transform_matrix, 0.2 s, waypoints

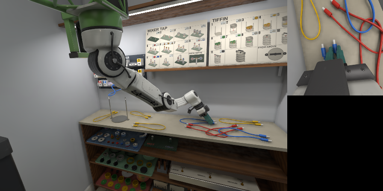R 860 -429 20, -7 -59 -81, -99 12 0, 14. Base. Camera -94 -295 476, 90 34 -26, 34 -94 -7
matrix: -0.094 -0.993 -0.072 0.860 -0.801 0.118 -0.587 -0.429 0.592 0.002 -0.806 0.020; gripper: 0.014
base: 0.000 0.000 0.000

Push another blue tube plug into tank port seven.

matrix: -0.094 -0.993 -0.071 0.860 -0.801 0.118 -0.588 -0.429 0.592 0.002 -0.806 0.020; gripper: 0.000
